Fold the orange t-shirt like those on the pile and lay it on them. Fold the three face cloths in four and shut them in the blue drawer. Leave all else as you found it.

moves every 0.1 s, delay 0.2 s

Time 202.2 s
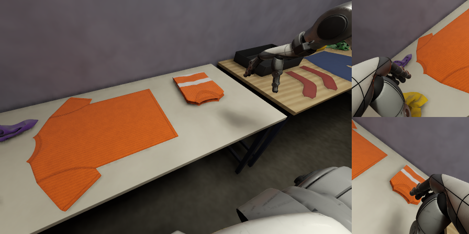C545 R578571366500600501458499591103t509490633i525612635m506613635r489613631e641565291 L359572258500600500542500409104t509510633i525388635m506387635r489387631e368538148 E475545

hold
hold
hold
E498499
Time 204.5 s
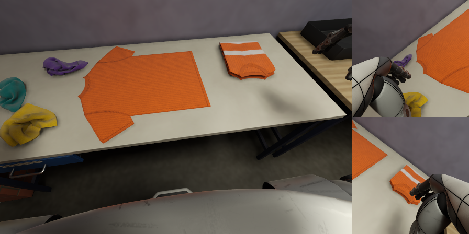C560 R625566331500600500494500600103t509490633i525612635m506613635r489613631e654559238 L381566312500600500505500400104t509510633i525388635m506387635r489387631e348532206 E497560

hold
hold
hold
hold
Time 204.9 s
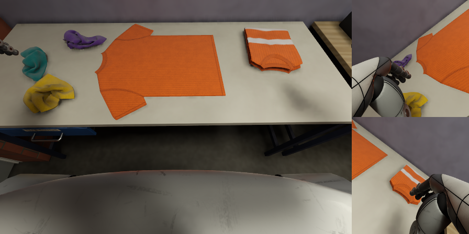C562 R630565325500600500500500600103t509490633i525612635m506613635r489613631e655559230 L386566320500600500500500400104t509510633i525388635m506387635r489387631e346531216 E500562

B502499500
B510497500
B524492500
B537488499
B543486499
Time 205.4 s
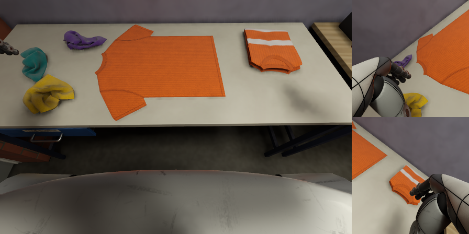C562 R630564325500600501500499600103t509490633i525612635m506613635r489613631e655559233 L386565320500600501500501400104t509510633i525388635m506387635r489387631e347531218 E500562

B540487500
B530490500
B515495500
hold
